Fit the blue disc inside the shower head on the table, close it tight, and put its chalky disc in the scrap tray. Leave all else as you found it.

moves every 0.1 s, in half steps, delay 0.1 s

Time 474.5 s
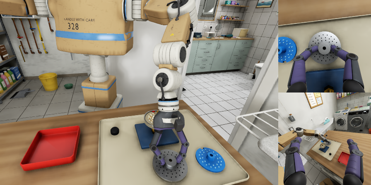C528 R422475384579521443439531427126t500426646i500574647e323490425 L531594318507590457401500485034t500525646i500474647e543499391

L497452504t500505500i500495500
L497436511
L495418521
L492408536
L486414559503502501500
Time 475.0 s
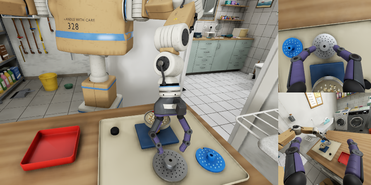C528 R422475384579521443439531427126t500426646i500574647e323490425 L530581320507590456401500485048t500532646i500468647e548491393

L481426580
L481448592
L478468595e527476529
L479486588e517486520
L484498572
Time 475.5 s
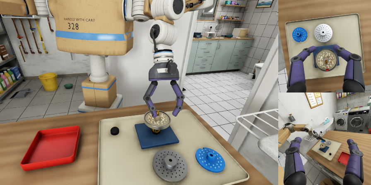C528 R422475384579521443439531427126t500426646i500574647e323490425 L525565342506590456401500486048t500532646i500468647e560481405

L490510546
L494514523503502501500
L498510510
L498502505502500499500
hold
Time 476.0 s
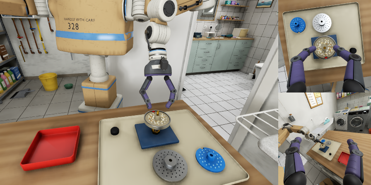C528 R422475384579521443439531427126t500426646i500574647e323490425 L524567350505590457401499487048t500532646i500468647e562483406

hold
L498508501t500495500i500505500
L498522501
L499534503t500495500i500505500
L499538503t500495500i500505500
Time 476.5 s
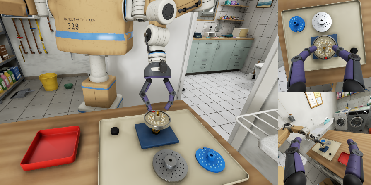C528 R422475384579521443439531427126t500426646i500574647e323490425 L524570350506590458401500486042t500529646i500471647e561484405

L499532503t500495500i500505500
L499518503t500495500i500505500
L499506503t500495500i500505500
L499500503t500495500i500505500
Lt500495500i500505500
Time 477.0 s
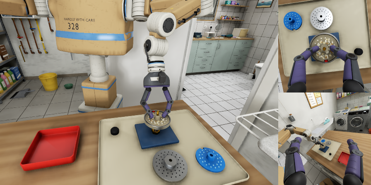C528 R422475384579521443439531427126t500426646i500574647e323490425 L524577350506590458401500486028t500522646i500477647e560487404

Lt500495500i500505500
Lt500495500i500505500
Lt500499500i500502500
Lt500495498i500509497
Lt500490496i500517493
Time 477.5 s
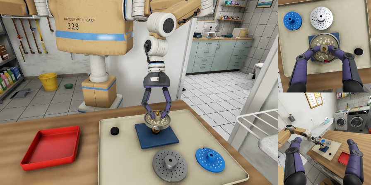C528 R422475384579521443439531427126t500426646i500574647e323490425 L524578350506590458401500486019t500517647i500481647e560487404

Lt500486494i500522490
Li500520491
Lt500485494i500521491
L497486504
L499474503
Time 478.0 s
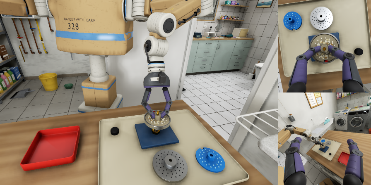C528 R422475384579521443439531427126t500426646i500574647e323490425 L524578350506590458401500486016t500516646i500484646e561488404

L499456503
L495442498
L479444486500504500500
L461456469500508500500
L442480450500512500500
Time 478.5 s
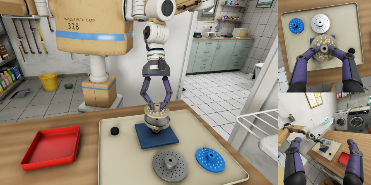C528 R422475384579521443439530427126t500426646i500574647e323490425 L521566348505590457401500488016t500516646i500483646e560483404

L426502437499512498500e426492442
L422526435499514498500e419504441
L424542438500514500500
L437562450498514501500
L449578459498514501500
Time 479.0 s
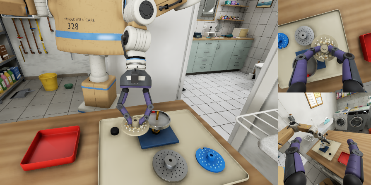C528 R422475384579521443439531427126t500426646i500574647e323490425 L502572331500591458400500500015t500516646i500483646e543482391

L470584473498512501500
L484582486498512501500
L494566497
L498546501498506501500
L502528504
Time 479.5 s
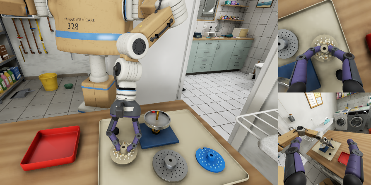C528 R422475384579521443439531427126t500426646i500574647e323490425 L496592325496591458400500509016t500516646i500483646e532496386

L502518504
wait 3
Lt500493497i500511496
Lt500499500i500501500
L499494503t500502500i500498500
L501490502t500504500i500496500
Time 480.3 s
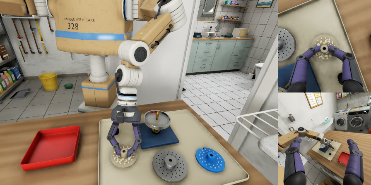C528 R422475384579521443439531427126t500426646i500574647e323490425 L496596326495591458401500511018t500517646i500482647e532499386

L501484502t500511500i500490500
L504476503t500517500i500485500
L515462503500496500500t500512500i500489500
L533454503500492500500
L561458499498488501500
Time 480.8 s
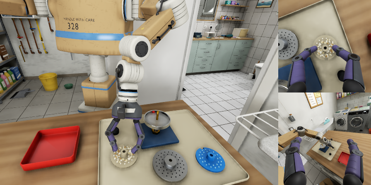C528 R422475384579521443439531427126t500426646i500574647e323490425 L497591326496591458400500509046t500532646i500470647e534496386

L586472500498486501500
L602486500499484498500
L606492498499484498500
L606496498500484500500
L606498498500484500500
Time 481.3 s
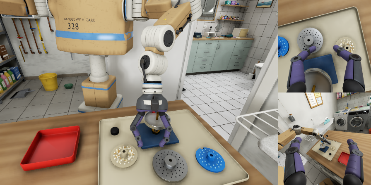C528 R422475384579521443439531427126t500426646i500574647e323490425 L519585325501590456400500497048t500533646i500468647e547492393

L606498498499484498500
L604496499499484498500
L604496499499484498500
L602498500497486499500
L589502501497488499500
